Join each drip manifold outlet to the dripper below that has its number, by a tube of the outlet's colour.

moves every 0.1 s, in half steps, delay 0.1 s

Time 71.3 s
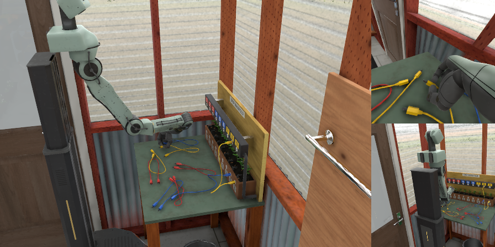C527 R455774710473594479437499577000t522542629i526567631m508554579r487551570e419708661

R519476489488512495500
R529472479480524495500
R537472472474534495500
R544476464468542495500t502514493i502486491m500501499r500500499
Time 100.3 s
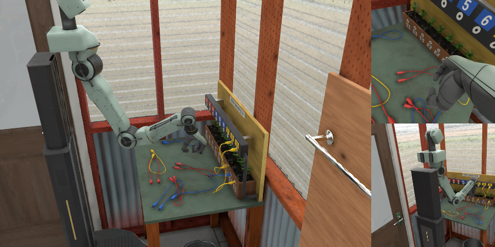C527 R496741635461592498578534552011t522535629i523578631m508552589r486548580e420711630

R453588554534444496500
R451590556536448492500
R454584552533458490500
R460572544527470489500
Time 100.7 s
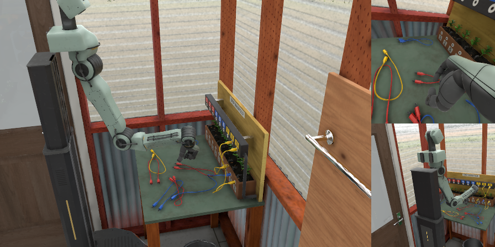C527 R486760647463593505550515585011t522535629i523578631m508552589r486548580e413713631

R468558533520480491500
R481542519512488493500
R490526510506494496500
R496512504
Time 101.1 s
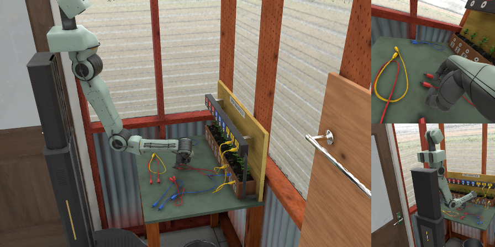C527 R480771654468594512538501593011t522535629i523578631m508552589r486548580e408715632

hold
R500502500
hold
hold
hold
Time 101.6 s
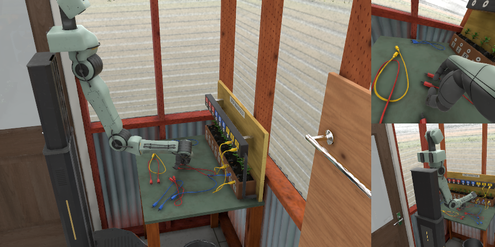C527 R480772654468594513537500593011t522535629i523578631m508552589r486548580e407715632

R508506504500498500500
R514514511500496500500
R516520511500496500500
R514524509500496500500
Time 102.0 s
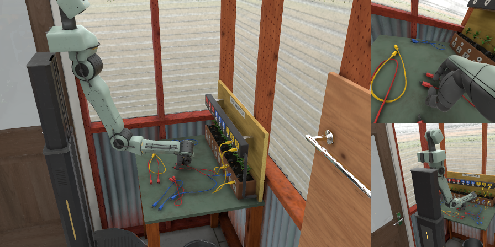C527 R482774655468594512536500593011t522535629i523578631m508552589r486548580e409715632

R510526504500496498500
R504524502
R500518502500498500500
R498510502
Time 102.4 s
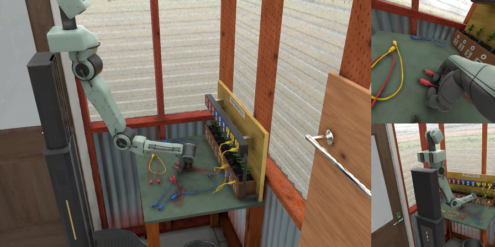C527 R484780656467594511533500594011t522535629i523578631m508552589r486548580e413713632

R492504504
R484502505
R478502507
R478502507
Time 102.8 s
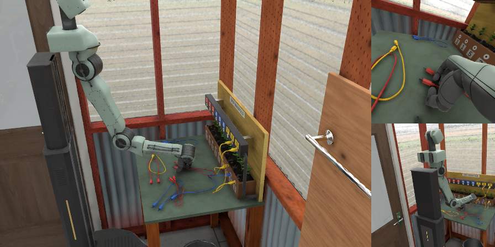C527 R481781657468594511533500594011t522535629i523578631m508552589r486548580e410714633

R486502505
R494504504
hold
R498504500
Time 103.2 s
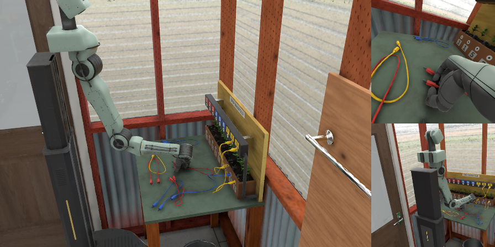C527 R479781658468594511533500594011t522535629i523578631m508552589r486548580e409715633

hold
Ri500500499
Ri500498500
R498500502t500503500i500495500
R496496502t500504500
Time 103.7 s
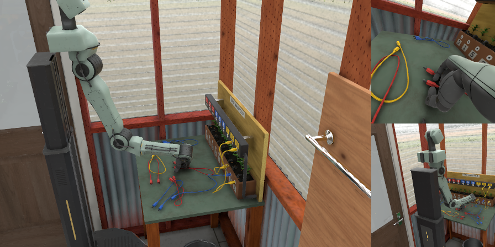C527 R479781658468594511533500594010t522535628i523577630m508552589r486548580e409715633

R498496500t500504500i501495500
R500496500i501495500
Rt500502500i501495500
R500498500i500495500
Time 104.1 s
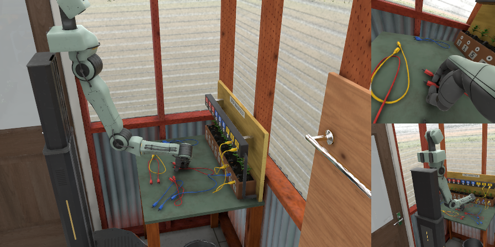C527 R479780658467594511533500594002t522540629i525569631m508552589r486548580e408715633

Rt500503500i500495500
R500498500t500501500i499500500
R500498500t501509496i502492495m500500499r500500498
R500496500t502518491i503483490m500500496r500500496
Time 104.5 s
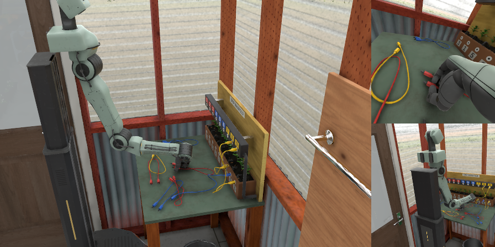C527 R479780658467594511533500594000t522541629i525567631m508552589r486548579e408715633

R500490500t503524486i505477485
R500484500m500500496r500500496
R500480500t503524486i504477484m500500496r500500497
R500480500m500500496r500500497
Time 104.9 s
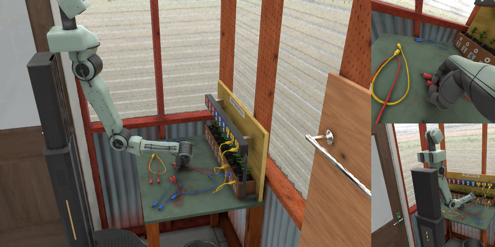C527 R479776658468594511533500594000t522542629i525567632m508552583r486548574e407715633

R500486500i505477483m500500496r500501497
R500492500
Rm500500496r500501497
hold
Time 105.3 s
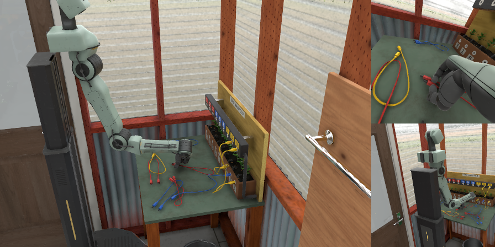C527 R479774658468594511533500594000t522543629i525567632m508552579r486549571e407715633

Rm500501498r500501497
hold
R500502500
R500512500m500501499r500502499
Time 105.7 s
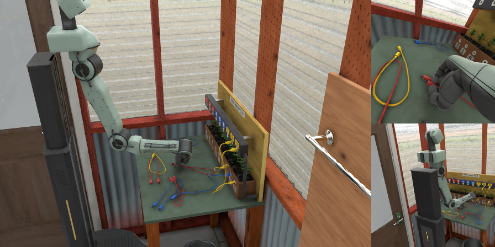C527 R479775658467594511533500594000t522543629i525567632m508553577r486550568e407715633

R500520500
R500522500
R500518500
R500512500
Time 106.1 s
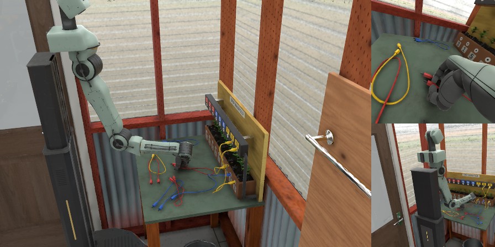C527 R479779658467594511533500594000t522543629i525567632m508554576r486552567e408715633

hold
hold
R500500500
hold
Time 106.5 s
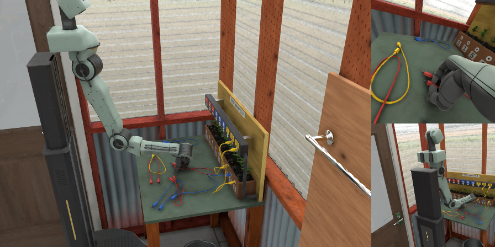C527 R479780658467594511533500594000t522543629i525567632m508554576r486552567e408715633

hold
hold
Rt502516491i503485489m500499504r500498503
Rt501502498i500500496m500499507r500496508
Rt500493501i498510498m500499512r500495509
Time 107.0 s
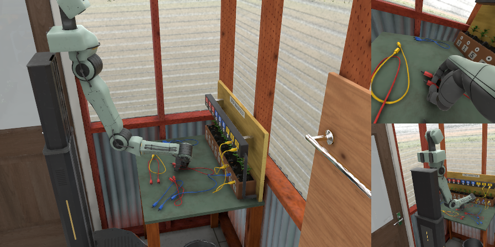C527 R479780658467594511533500594000t522543629i525567632m508553578r486551569e408715633

Rt500491502i498511499m500499509r500498508
Rt500492501i499509501m500500503r500501505
Rt500497499i500503500m499500502
Rt500500499
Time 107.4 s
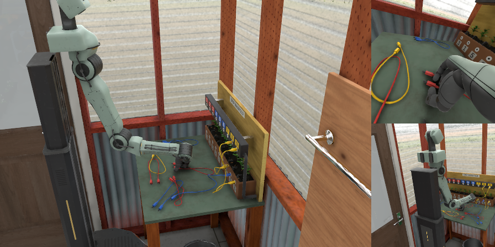C527 R479780658467594511533500594012t522534629i523579630m508552588r486548579e408715633

Ri500499500m500500502
hold
hold
R500496498
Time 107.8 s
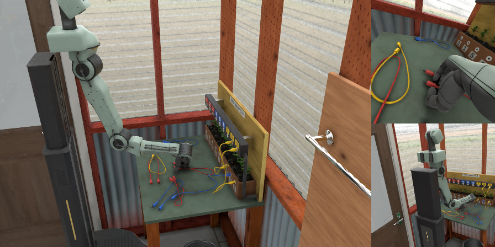C527 R479780658467594511533500594011t522535629i523578630m508552590r486549579e408715633

R502492496
R502484494500504500500
R502478490500506500500
R503474482500508500500
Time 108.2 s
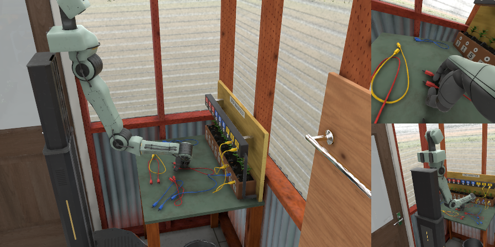C527 R479778657468594511534500594011t522535629i523578630m508552590r486549579e408715633

R503476478500508500500
R503484486500506500500
R500492494
R500496498
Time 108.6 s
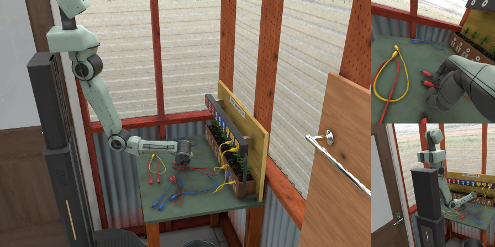C527 R480773654469594513539500592011t522535629i523578630m508552590r486549579e406716632

hold
hold
R500502502
R498508510
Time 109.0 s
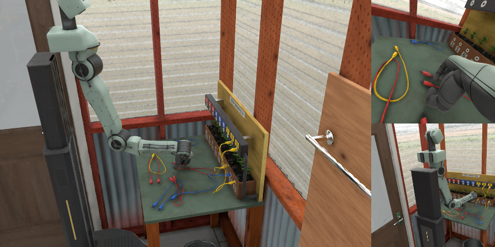C527 R480772654469594513539500592011t522535629i523578630m508552590r486549579e406716632

R495514518500498500500
R495520520500496500500
R497524520500496500500
R497526512500496500500
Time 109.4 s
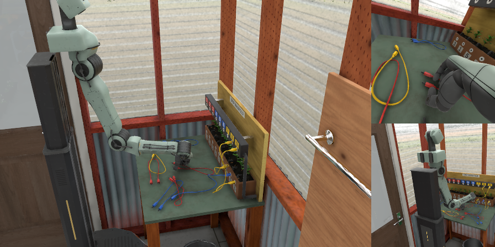C527 R479777658468594512537500593011t522535629i523578630m508552590r486549579e406716633

R498524506
R500518502
R500510500
R500506500
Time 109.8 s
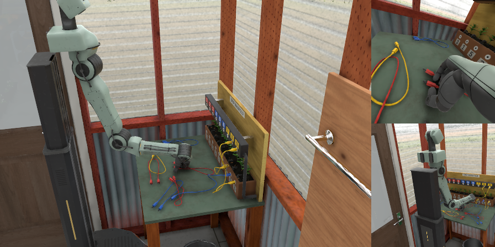C527 R479781658468594512536500593011t522535629i523578630m508552590r486549579e407715633

R500504500
hold
hold
R500500500t499503500i500497500
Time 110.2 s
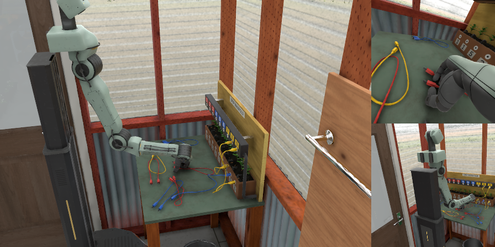C527 R479781658468594512536500593011t523535628i523578630m508552590r486549579e407715633

R500496500t499504500i500495500
R500496500t500504500
R500496500i501495500
Rt500502500i500495500
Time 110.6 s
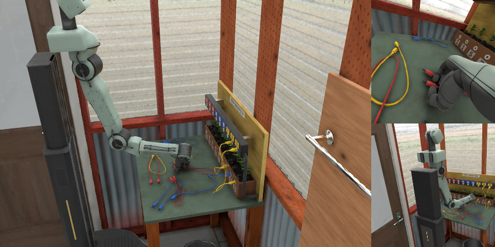C527 R479780658468594512536500593004t522539629i524573631m508552590r486549579e407715633

Ri500495500
R500498500t500502500i501495500
Rt500503500i501495500
R500498500t500501500i500498500
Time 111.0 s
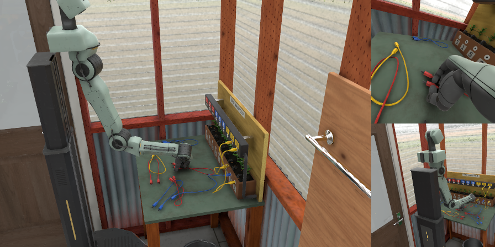C527 R479780658468594512536500593000t522540629i525568631m508552590r486549579e407715633

R500494500t501509496i501491495m500500498r500500499
R500490500t502518490i503483489m500499496r500500496
R498484500t503525486i505477484
R498480500m500500496r500500496
